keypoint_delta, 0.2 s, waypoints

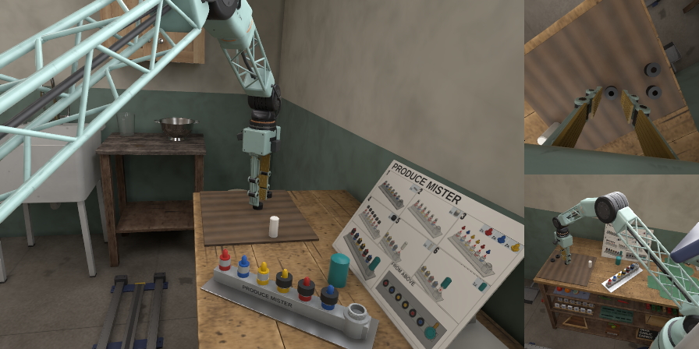R 16 459 1093, 0 100 0, 45 0 89, 50. Base. Camera 1374, 2 33 94, 100 -6 0

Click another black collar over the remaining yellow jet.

R500512499 B500500500
